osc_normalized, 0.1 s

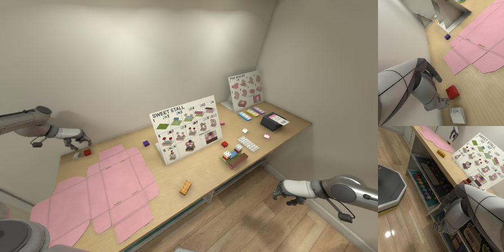R 434 -364 9, 0 -1 -100, 30 95 -1, 22, tips 14 24 134, 17 77 136, 7 47 80, -11 43 71. L 533 709 65, 6 7 -100, -70 72 1, 30, tips 13 -19 134, 17 -83 135, 6 -47 80, -11 -43 71. Base. Head 9 40. Camera 138 15 641, 76 12 -64, 16 -99 0

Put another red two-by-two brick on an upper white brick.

[0.000, 0.000, 0.000, 0.000, 0.000, 0.000, 0.58, 0.000, 0.000, 0.000, 0.000, 0.000, 0.000, 0.000, 0.000, 0.000, 0.000, 0.000, 0.000, 0.000, 0.000, 0.000, 0.000, 0.000, 0.000, 0.43, 0.000, 0.000, 0.000, 0.000, 0.000, 0.000, 0.000, 0.000, 0.000, 0.000, 0.000, 0.000, 0.000, 0.000, 0.000, 0.000, 0.000]
